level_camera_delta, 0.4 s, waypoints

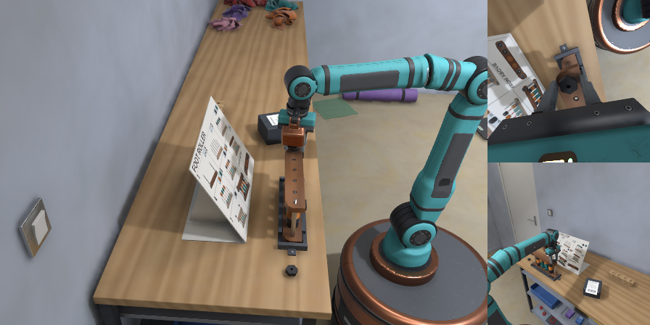R 165 804 1213, 0 100 0, 98 0 -21, 42. Base. Camera 1824, 0 58 81, 100 0 0

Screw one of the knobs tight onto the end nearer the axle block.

R500501500500391500500 B500500500
